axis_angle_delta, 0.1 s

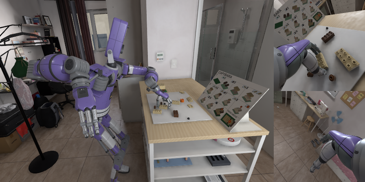R 209 -572 266, 0 0 -100, 54 -84 1, 96, tips 15 -12 123, 21 106 124, 4 106 125, -13 107 122. L 467 10 29, 0 0 -100, -99 13 0, 70, tips 15 -5 124, 24 -90 126, 6 -89 125, -10 -40 66. Base. Camera 461 -949 553, -19 91 -38, 98 18 -6

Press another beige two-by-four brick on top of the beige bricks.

right thumb: 0.0 0.0 0.0
left gripper: 6.1; thumb: 0.0 -0.5 0.0; index: 0.0 0.4 0.0; middle: 0.0 0.5 0.0; ring: 0.0 0.0 0.0
base: 0.0 0.0 0.0
